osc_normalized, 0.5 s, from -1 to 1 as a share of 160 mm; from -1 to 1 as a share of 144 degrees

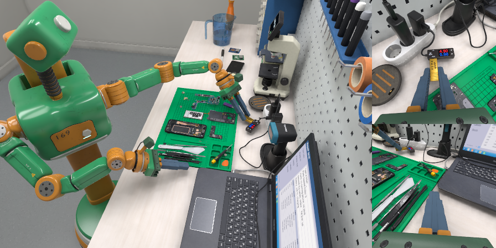R 374 271 792, 31 84 -44, 94 -35 0, 0. L 300 602 790, 67 18 -72, 25 -97 0, 17. Camera 833 9 1514, -61 36 -70, 54 84 -3

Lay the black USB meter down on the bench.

[0.000, 0.000, 0.000, 0.000, 0.000, 0.000, 1.00, -0.012, -0.009, -0.003, 0.001, -0.001, -0.016, 1.00]
